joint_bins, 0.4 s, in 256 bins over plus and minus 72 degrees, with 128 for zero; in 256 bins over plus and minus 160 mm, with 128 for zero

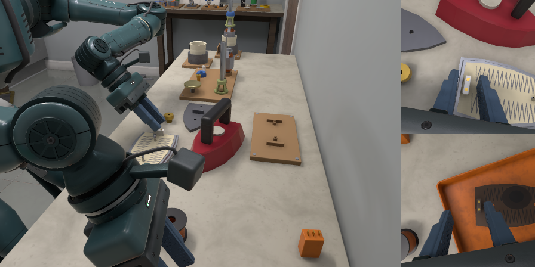R joints 78 59 -74 85 -109 69 15, 603 -375 90, 48 1 -88, 18 -98 8, 42. L joints 80 23 -96 123 -144 94 100, 439 34 48, 65 0 -76, 0 -100 1, 26. Torso joints 266. Base. Camera 663 -575 401, -16 84 -51, 98 19 0

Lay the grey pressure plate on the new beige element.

134 126 127 143 134 148 119 97 132 150 134 131 137 115 111 69 128 128 128 128
